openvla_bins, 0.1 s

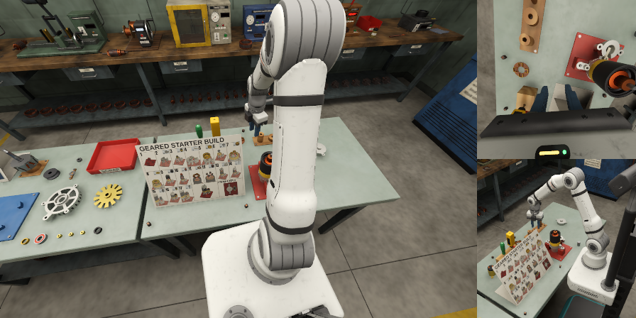R 72 -129 805, 0 60 80, 47 70 -54, 33. Base. Head -15 53. Camera 782, 0 -60 -80

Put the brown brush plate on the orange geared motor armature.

120 122 147 128 131 131 77 128 128 128 128 128
